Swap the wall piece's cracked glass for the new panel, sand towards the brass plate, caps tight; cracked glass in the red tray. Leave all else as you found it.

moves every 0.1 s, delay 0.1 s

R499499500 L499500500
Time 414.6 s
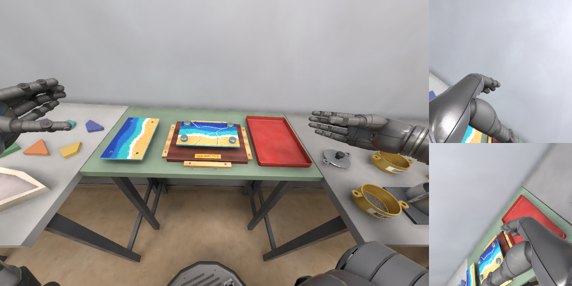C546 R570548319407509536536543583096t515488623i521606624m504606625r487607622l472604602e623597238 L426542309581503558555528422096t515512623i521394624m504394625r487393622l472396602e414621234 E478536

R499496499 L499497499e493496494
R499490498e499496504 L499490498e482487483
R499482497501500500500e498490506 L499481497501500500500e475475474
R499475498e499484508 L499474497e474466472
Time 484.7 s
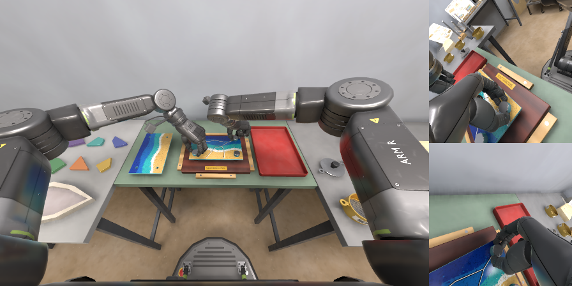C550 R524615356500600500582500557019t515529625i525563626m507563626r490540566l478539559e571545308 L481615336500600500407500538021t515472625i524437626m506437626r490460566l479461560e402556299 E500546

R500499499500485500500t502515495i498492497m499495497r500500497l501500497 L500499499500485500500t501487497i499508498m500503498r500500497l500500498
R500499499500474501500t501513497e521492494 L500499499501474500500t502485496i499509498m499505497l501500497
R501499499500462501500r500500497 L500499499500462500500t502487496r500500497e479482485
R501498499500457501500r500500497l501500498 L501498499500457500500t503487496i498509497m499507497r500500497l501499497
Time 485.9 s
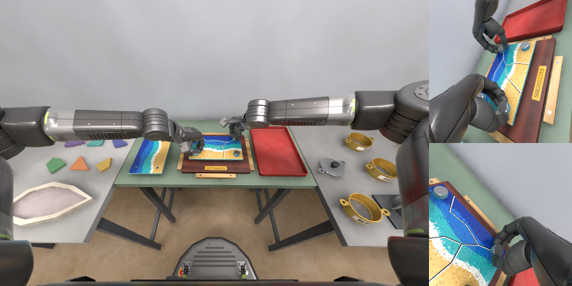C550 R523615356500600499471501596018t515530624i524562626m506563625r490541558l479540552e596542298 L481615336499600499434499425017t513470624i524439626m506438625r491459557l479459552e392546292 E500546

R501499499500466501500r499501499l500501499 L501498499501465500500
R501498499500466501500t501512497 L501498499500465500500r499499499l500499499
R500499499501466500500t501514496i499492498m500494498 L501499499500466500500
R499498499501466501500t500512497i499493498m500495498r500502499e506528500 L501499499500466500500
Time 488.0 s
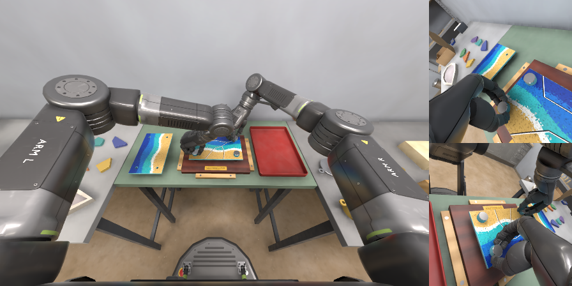C550 R523615356499600500422500437020t515528624i524563626m506563625r490543556l478541551e575563307 L481615336500600500595500469019t514471625i524438626m506436626r490458556l478458551e433544310 E500546

R501499499500532499500t500499500i500503500m500503500 L500499498500532500500t500502500i500498500m500498500
R501499499500546499500t500496500i500506500m500506500r500500501l500500501e547501482 L500499499500546500500t500505500i500494500m500495500r500500501l500500501e474486493
R501499498500553500500t500495500i500506500r500498504l500500503 L500499499500553500500t500506499i499492499m500494499r500500503l500502504
R500498498500555501500t500497500r500499503l500499503e545490478 L499498498500554501500t501503499i499494499m500496499r500501503l500501503
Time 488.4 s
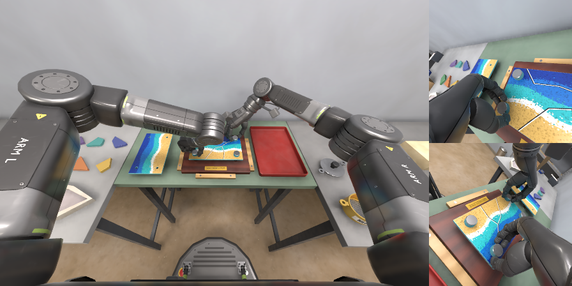C550 R524615356501600500402501480027t515525624i524568626m506567625r490543556l478541552e587564303 L481615336500600500570500428027t514475625i524434626m506433626r490459557l478458551e427541308 E500546

R499499498500551501500i500501500r500498506l501498505e534482482 L499499498500550500500t501501500i500498500r500501507l501502505
R499498499500545501500t500501500r500499505l500499503 L498499499500544500500r500501505l500500503
R499499499500541500500r500500504l500500503 L498500499500541499500r500500504l500500503
R499499499501539500500r500500502l500500502e507477496 L499499499500539500500t500499500r500500502l500500502e468497483
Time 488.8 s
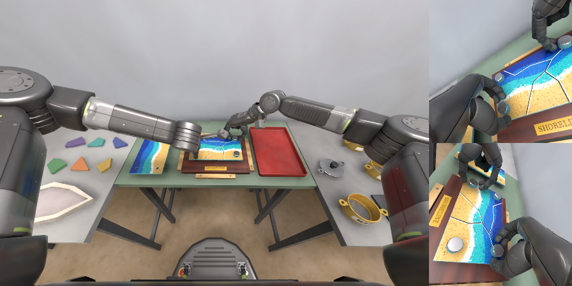C550 R524616357500600499410500544031t515523624i524570626m506569625r490540563l478540556e601558296 L481616337499600500511500401032t515477624i524430626m506430625r490460563l478460557e412538303 E500546

R499499499501538500500r500500502e500474500 L499499500500538499500r500500502
R500499499500537500500 L499499499500536499500r500500502
R500498499500538500500r500500502l501500501 L499498500500537499500l501500501
R500499499500541500500 L499500499499540500500e488487488
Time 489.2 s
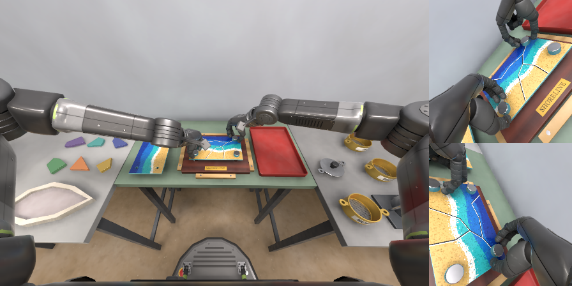C550 R524616357500600500443501582031t515524624i524570626m506569625r490541565l478540558e603550296 L481616336499600500461500408031t515476624i524430626m506430625r490460566l478460558e401536297 E500546

R500498500500541500500 L500499499500540500500e499477492
R500498500500535500500l500499501 L500498500500534499500l500501501
R500498500501529500500 L500498501500528499500e501492498
R500500499500527500500 L500498501500526500500e493515500
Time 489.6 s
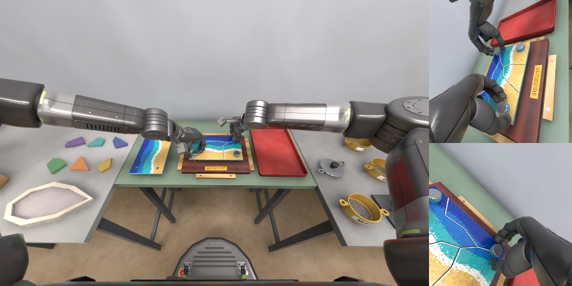C550 R524615357500600500490500600031t515524624i524570626m506569625r490541566l479539559e598549299 L481616336499600500421499438031t515476624i524430626m506430625r490460566l479461559e399530294 E500546

R500500499500526499500 L500499500500526500500e487534501
R499499499500530499500 L500499499500530500500e484548500
R499499499500534499500 L500500499500535499500e489555502
R499498499500538500500 L499499499500539499500e500551506
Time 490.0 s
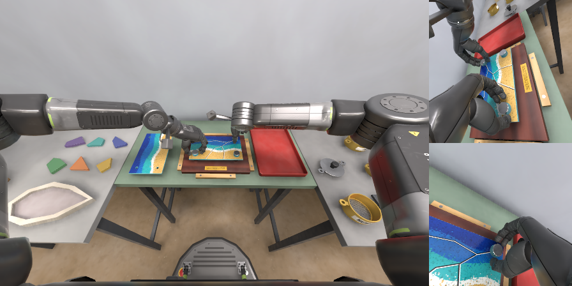C550 R524615357500600500529500596031t515524624i524570626m506569625r490541566l478539560e590550303 L481616336499600500404499471031t515476624i524430626m506430625r490460566l478461560e395540294 E500546

R500499499500545500500 L499499499500545500500
R501499499500549500500e457507513 L501499499501549500500
R501499498499536499500 L502498499500537499500
hold
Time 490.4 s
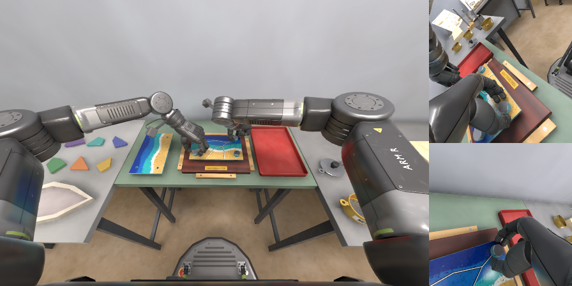C550 R524615357500600500578500563031t515524624i524570626m506569625r490541566l478539560e577552308 L481615336500600500405500531031t515476624i524430626m506430625r490460566l478461560e399555297 E500546

R501499498500504500500 L501499498500504501500
hold
R500499499500500500500
hold
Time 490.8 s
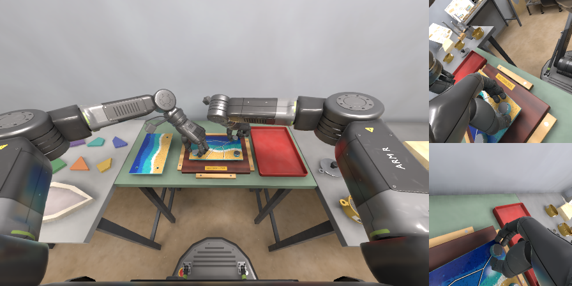C550 R524615356500600500582500557031t515524624i524570626m506569625r490541566l478539560e573553309 L481615336500600500408500538031t515476624i524430626m506430625r490460566l478461560e402556299 E500546

hold
Rt500505500i500494500m501495500 Lt500495500i499507500m500505500
R501499499
R501499499500499500500t500505500i500493500m500495500 Li500507499
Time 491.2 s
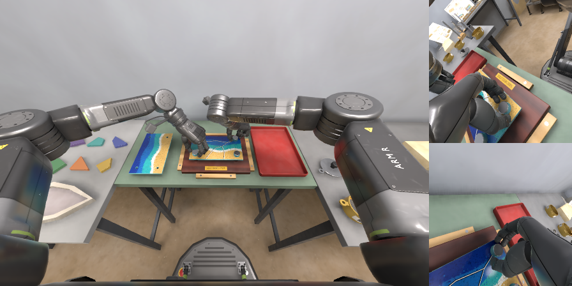C550 R523615356500600500582500557026t515526624i524567626m506567625r490541566l478539560e573553309 L481615336500600500408500538027t515474624i524433626m506432625r490460566l478461560e402556299 E500546

Rt500505500i500493500m500495500 L500499500501499500500t500496500i500507499m500505500
R501499499500498500500t500502500i500498499m500495500 L500499500501498500500t500501500i500502500
R500499499500497500500t500503499i499497499m500499499 L500499499500496500500i500501500m500505500
R500499499500490500500t501510497i499494498m500497498r500500498l501501498 L500499499500490500500m500505500
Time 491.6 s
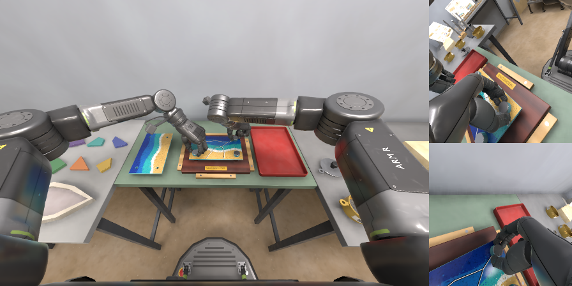C550 R524615357500600500581500558020t515528625i524563626m507563626r490541566l478539560e573553309 L481615336500600500407500536021t515473625i524437626m506437625r490460566l478461560e402556299 E500546

R500499499500481500500t502516495i498491497m499494497r500500497 L500499499500482500500t500495499i499504499m500501499
R501499499501469501500t501512497i499492498m500495498l501500497 L500499499500469500500t501489498i499507498m500503498r500500498l501499498e482489488
R501499499501459501500m500495498r500500497l501500497 L500499499500458500500t501483496i498509498m500506497r500500497e481476486
R501498499500457501500r500500497 L500498499501457500500t502482495i498510497m500508497l501500497
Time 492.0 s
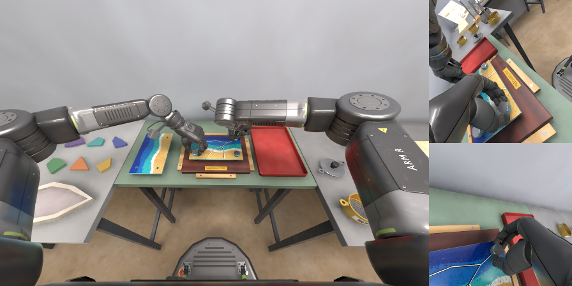C550 R524615357500600500559500580018t515530624i524562626m506563625r490541564l479539557e579552307 L481616336499600500400499506018t514471624i524438626m506438625r490460565l479461559e397555296 E500546

R500498499500461500500r500500497l500500498 L500498499501462499500t503483495i498511497m500508497r500500497l501500497
R500499499500466500500t501513496i498491497m500495498r500500497l500500498e527496488 L500498499500465499500r500500497
R500499499500466500500i498492497l500500498 L501498499500466499500t503485496i498510497l500500498e500485497
R500498499500466501500t500512497i499493498r500501497l500501498 L501499499500466500500t503489497i498508497m500506498r500500497l500500498
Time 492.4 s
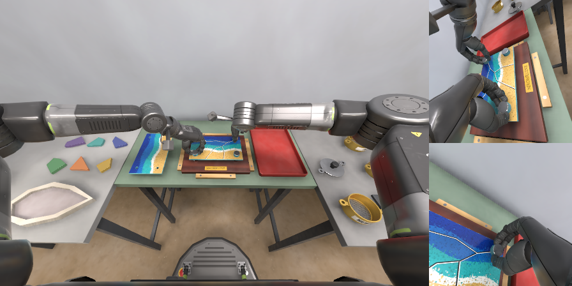C550 R524615357501600500511500599017t515530624i524562626m506563625r490540560l479539554e591550302 L480616337500600500410500456017t514470624i524439626m506439625r490460562l479460555e393544293 E500546

R500498499500466501500l500501498 L501499499500465500500t503487496i498509497l500500498
R500498499500465501500r500501498 L501498499500464500500t504485496m500507497r500499497l500499498
R500499499500463501500e515493490 L501498499500463500500t504482495i498510497l500499498
R500499499500463501500r499501498l500501499 L501498499501462500500r500499498
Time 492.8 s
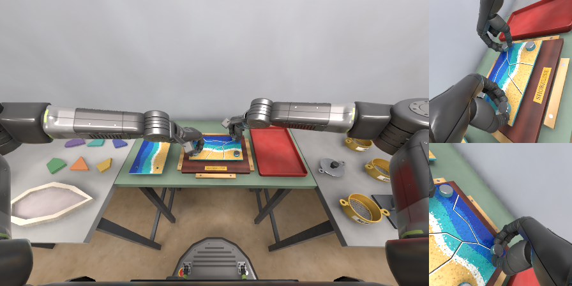C550 R524615357500600499464501593017t515530624i524562626m506563625r490541558l479540552e599550297 L480615336500600500440500420017t514471624i524439626m506439625r490460559l479460553e393543293 E500546

R500498499501463501500 L501498499501462500500t505482495r500499498l500499498
R500498499501463501500 L501498499501462500500
R500498499501464501500t502514496i498492497r500501499 L501498499500464500500
R499499499501464500500t502513496e497525503 L501499499500464500500r499498499l500499500e530503517
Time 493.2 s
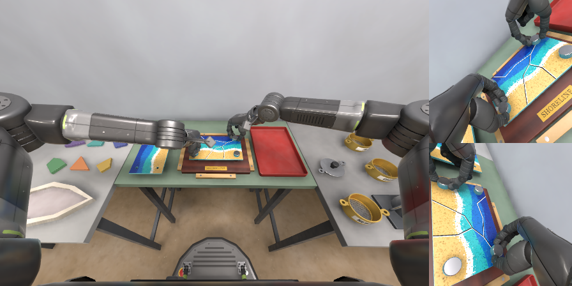C550 R524615357500600500424500565018t514530624i524562626m506563625r490542556l478541551e603549295 L480615336500600501486501401017t514471624i524439626m506439625r490458556l478459551e400546298 E500546

R499498499500460500500t502515495m500494498e491538505 L501499499500460500500
R500499499500455500500t502517495i498491498 L501498499500455501500
R500499499500451501500t502518495 L501498500499451501500
R500498499500447501500i499490497m499494498 L501499499499447500500e547501516
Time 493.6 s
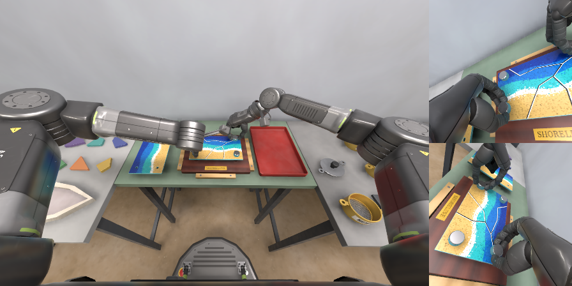C550 R524615357501600500401501516017t515530624i524562626m507562625r490543556l478541551e599561297 L480615336500600501540501408017t514471624i524439626m506439625r490457556l478458551e412548304 E500546

R499499499500444500500t501517495 L501499499500444500500e551484513
R499499498500442500500m500493497 L501498499500443501500e549484510
R499498498500454500500 L501498499500454501500t507482494e536492506
R499498498500475500500 L501498500499474500500
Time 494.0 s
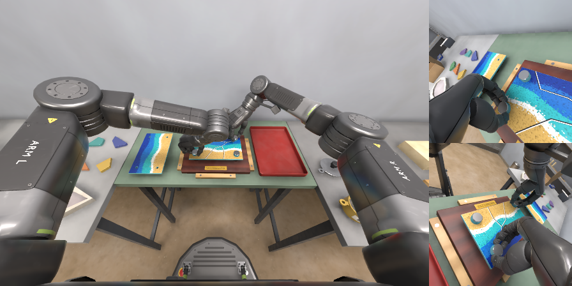C550 R523615357499600500416499445017t515530624i525562626m506562625r490543556l478541551e581564306 L480615336500600501591500459017t513471624i524439626m506439625r490457556l478458551e429545309 E500546

R500498498500492499500
hold
hold
L500499499500500500500
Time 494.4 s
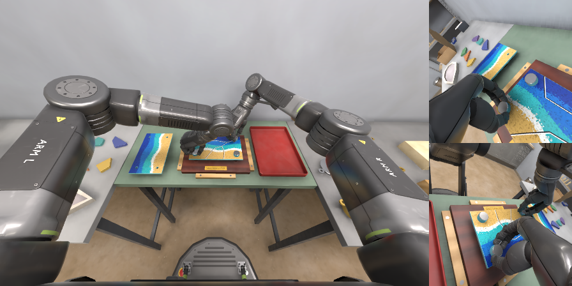C550 R523615357499600499424499435017t515530624i525561626m507562625r490543556l478541551e574563308 L480615336500600500596500472017t514470624i524439626m506438625r490457556l478458551e433545310 E500546

hold
hold
hold
R500499498501501499500t501515495i498492497m500495498 L501498500499501500500t506485496i498509497m499507498
R500499498501504499500t500506498i499497499m500498499 L501498500499504500500t502494499i499504499m500503499
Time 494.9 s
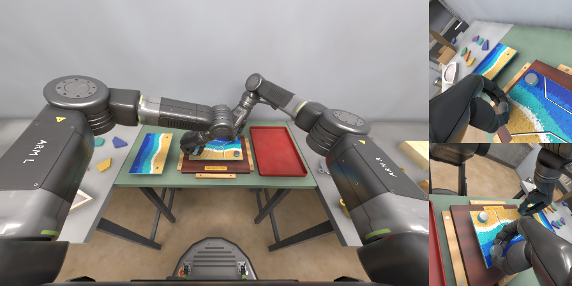C550 R523615357499600499424499435017t515530624i525561626m507562625r490543556l478541551e573563308 L480615336500600501596500472017t514470624i524439626m506439625r490457556l478458551e433545310 E500546

R500499499500511499500t500499500i500501500m500501500 L501498500500511500500t500501500i500499500m500499500
R500498499500519499500 L501498500500519500500t500501500i500499500
R500499499500534499500t500499500i500502500m500502500 L501499500499533500500t500501500i500498500m500498500
R501499499500547499500t501499500i500503500m500502500e550500481 L500499499499547500500t500502500i500498500m500498500e473486492
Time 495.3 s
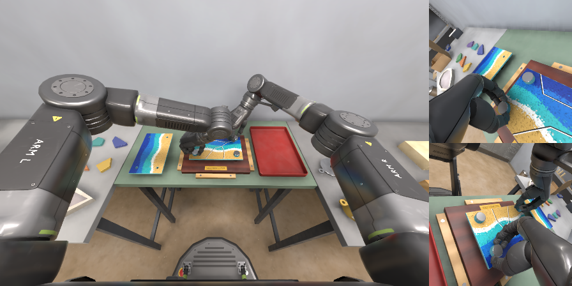C550 R523615357500600500416500446021t515527625i525563626m507563625r490543556l478541551e578563307 L481615336500600501591500459020t514472624i524437626m506437626r490457556l478458551e432543309 E500546

R501499498500554500500t501496500i500505500m500505500r500500501 L500499498500554500500t500504500i500495500m500496500
R500498498501555500500i500507500m500506500r500497503l501498503 L499498497500555500500t501506500i500493500m500494500r500501502l500500503
R499498498501550501500t500497500i499505500r500498506l500498505e534482482 L499499497500550500500t501504500r500502506l501502505e460492485
R499498499501545501500r500499504l500499504 L499499499500545500500t501500500i500497499r500502504l501503506
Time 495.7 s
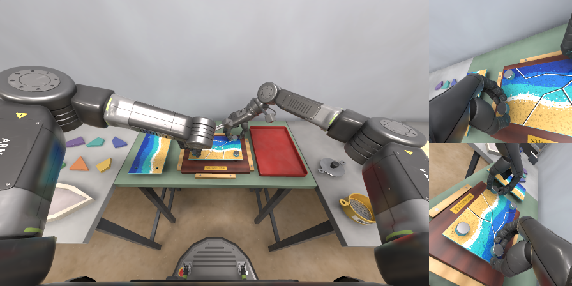C550 R523615356501600500400501510028t515524625i525568626m507567625r490542557l478541552e596562299 L481615336500600500546500411028t514476624i524433626m506433626r490457556l478458551e418539306 E500546

R500499500500541501500i499500500r500500503l500500502 L499500499500541500500r500502506l500502503
R500500499500539500500r500500502l500500502 L499500499500539500500r500501505l500500502e467498483
R499499499500539500500e503497498 L499499499500539500500l500500502
R499498499500533500500r500500502e501511499 L499498500500533499500
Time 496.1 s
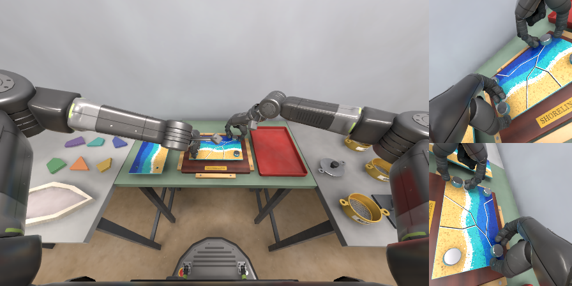C550 R524615357500600500422501563032t515523625i524570626m507570625r490540562l478540556e603554295 L481615336499600500489500401032t515476624i524430625m506430626r490460563l478460557e405537300 E500546

R500498500500521501500t500501500r500500502l501500502 L499498500500519499500r500500501
Rr500500502 Ll501500501
Rr500500502
Rr500500502l500500501
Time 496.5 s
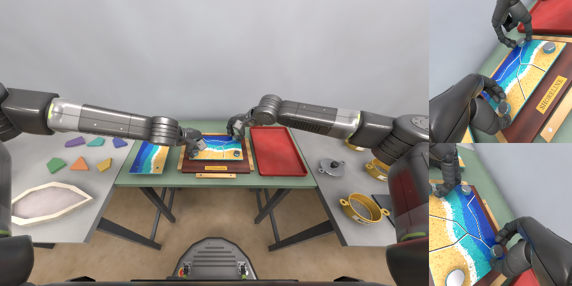C550 R524615357499600500445500583031t515524625i524570626m507570625r490540564l479539558e604557295 L481615336500600501460500409032t515476624i524430625m506430626r490460566l478461559e400536296 E500546

L500499499500500500500
hold
Rt500505500i500495500m500496501 Lt500496500i500504500m500505500
Ri500494500 Lt500495500m500506500
R500499498t500505500i500494500m500495500 Lt500495500i500504500
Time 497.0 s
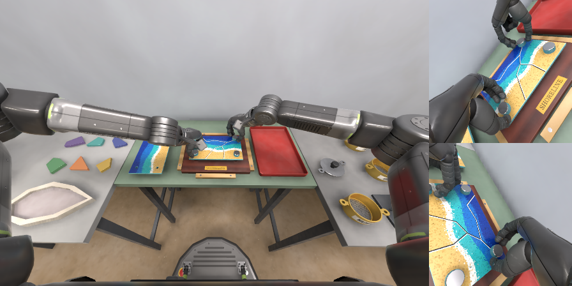C550 R523615357500600500445500583029t515525625i524569626m507569625r490540566l478539559e604557295 L481615336500600500460500409030t515476624i524431625m506430626r490460566l479460559e399536296 E500546

Rt499505500i500494500m500494500 L500499499500499500500t500495500i500504500m500506499
R500499499500499499500t499500500i500494500m500494500 Lt500501500i500504500m500506500
R499500499500498499500t500502499i500498499m500499499 L500499499500498500500i500504500
R500500499500495500500t501509497i499496498m499497498r500500499l501500499 L500499499500495500500i500505500m500500499
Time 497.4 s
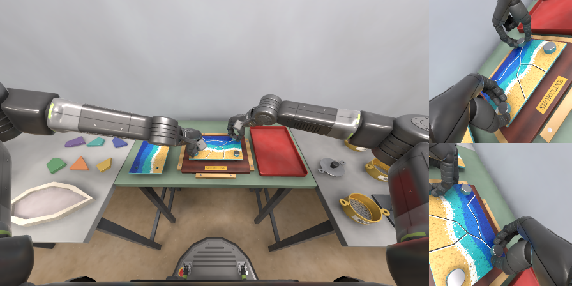C550 R523615357500600500444500583020t515529625i524563626m507564626r490540566l478539559e603557295 L481615336500600500460500408021t515472625i524436625m506437626r490460566l479460559e399536296 E500546

R500500499500488500500t502517495i499494497m499495497r500500497l501500497 L500500498500488500500m500499499
R500498499500479500500i499493498 L500500498500479500500t500496499i499500500m500503499
R500498499501469500500m500494498r500500497 L500499499500469500500t501490498i499503499m500507499r500500499l500500499e521500513
R500498500500462501500t500515496i498492498r500500497l500500498 L500499499500463500500t501484496i499506498m500510497r500500497l500500497
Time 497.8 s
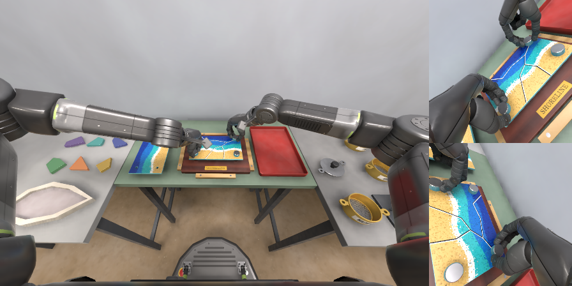C550 R523615356501600499432501574017t516530624i524562625m506563625r490540564l479539557e604557295 L481615336500600500475500403021t515474624i524439626m506437626r490460566l479460559e402537298 E500546

R500498500500459501500t500516495m500493497l500500498 L500499499500459500500t502483495i499508497m500511495
R499498500500456501500r500500497l500501498 L500499499500457500500r500500497e538504518
R499498500501454501500i499491497r500500497l501501498 L500499499500454501500t502483495i498508497m499512495r500500497l501499498
R499498499501452500500l500501498 L500499499500452501500l501499498
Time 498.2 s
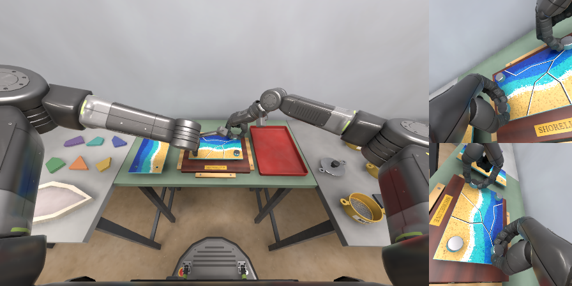C550 R523615356500600499404501529017t516530624i524562626m506563625r490540561l479540555e600562297 L480615336501600500528500404017t515471624i524440625m507438626r490460563l478460556e413538304 E500546

R499500499500452500500r500501497l500501498 L500499499500452500500r500500497l501499498e536510512
R499499499500451500500 L500499499500452500500i499507498r500499497l500500498
R498498499500458500500 L500498499500459500500
R498496499500468500500r499501499l500501499 L500497498499469500500t501483495r500499497l500500498
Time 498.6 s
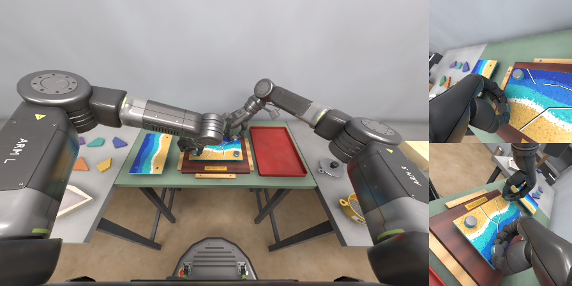C550 R524615357500600500406500465017t516531624i524561625m506563625r490541557l479541552e585565304 L480615336500600501580500441017t515471624i524440625m506439626r490460560l479459554e428542309 E500546

R499496499500479499500 L500497498500480500500e511502502
R499495499500487499500 L500497499500487500500e511495501
R499496498500493499500r500501499 L500497499500493500500r500499499l500499499
Lt500485496
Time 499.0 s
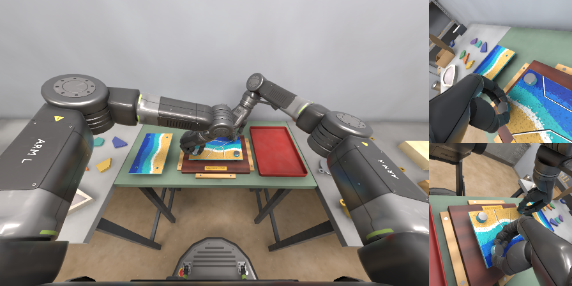C550 R523614356499600500423499436017t515531624i524561625m506563625r490542557l478542551e574564307 L480615336500600500595501470017t516471624i524439625m506439626r490459557l478459552e433543309 E500546

R500499498 Lt500489497i499505498m500509496
Lr500499499
Lt500488497
Li499504499m500508497
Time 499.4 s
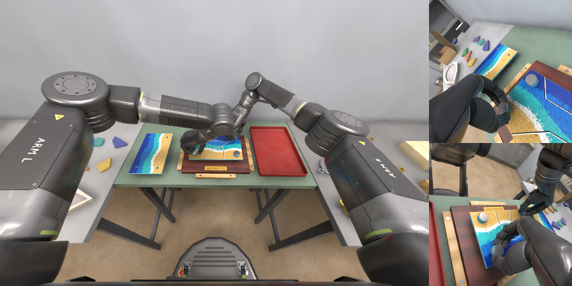C550 R523614356500600500425500434016t515531624i524561625m506563625r490542556l478542551e573564308 L481614336500600500596501472017t515472624i524440625m506439626r490458556l478458551e434543310 E500546

hold
hold
L499498498
hold
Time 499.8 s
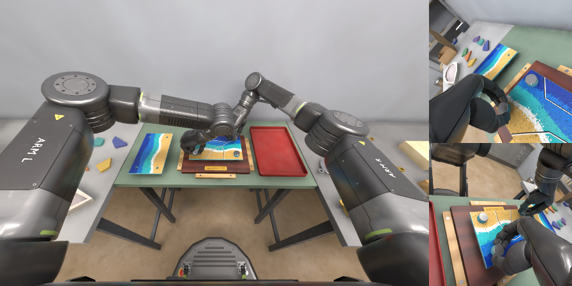C550 R523614356500600500425500434016t515531624i524561625m506563625r490542556l478542551e573564308 L481614336500600500596500472017t515471624i524439625m506439626r490458556l478458551e434543310 E500546

hold
hold
R500496499500501500500 L500496499
R501493500500503500500 L499493498
R503491503501512500500e512494499 L496491495500502500500
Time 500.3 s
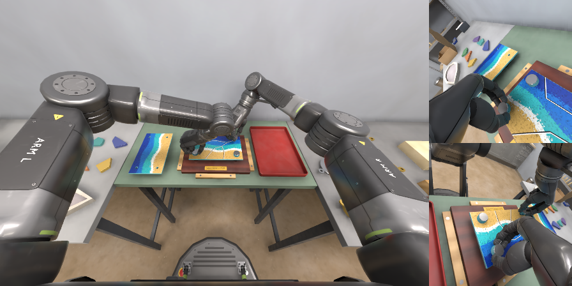C550 R523614356500600500424500435016t515531624i524561625m506563625r490542556l478542551e573564308 L480614336500600500596500472017t515471624i524439625m506439626r490458556l478458551e434542309 E500546

R505492507501524500500e524496494 L493492491500503500500
R510494511500539500500e537497490 L489494486500505500500e488487496
R513496515500549500500t503516495i498492497r500501500 L487497482500506500500
R515499517500554500500 L485499480500507500500e488479493
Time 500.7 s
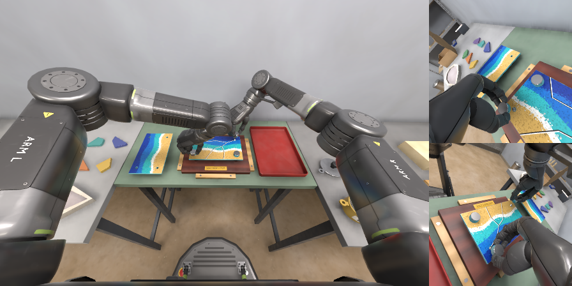C550 R525612359500600500409500459016t515531624i524561625m506563625r490542556l478542551e582562305 L478611333500600500595500468017t515471624i524439625m506439626r490458556l478458551e431540309 E500546

R513501516501553500500 L485501481500506500500e492478493
R510505513501544501500 L487505485500505500500t499487497m500509496r499499500e495485495
R507509509501532501500 L491510489499504500500t499488497e494497498
R504515505500518500500 L494515494
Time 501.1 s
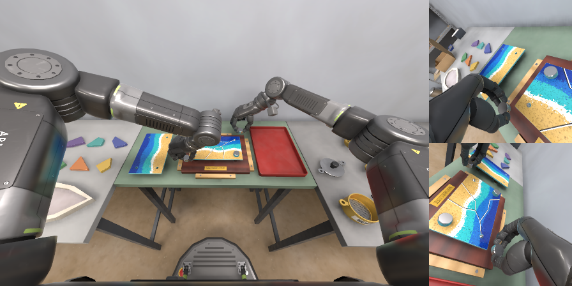C550 R531613366501600500403501526017t516531624i524561625m506563625r490543556l478542551e597561299 L473612327500600501592500460017t515471624i524439625m506439626r490457556l478458551e426533306 E500546

R501517502 L497517498
R500517500 L499518499
R499517499501500500500 L500518499
R499515499 L500515499
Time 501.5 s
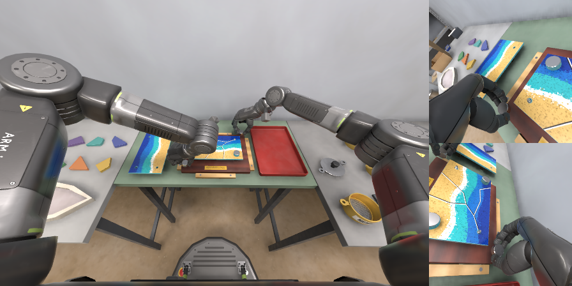C550 R532618367500600499409501541017t516531624i524561625m506563625r490543556l478542551e599563297 L471618325500600500591500459017t514472624i524440625m506439626r489457556l478458551e426535307 E500546

R500511499 L499511498
R500506499 L499506499
hold
R499499499
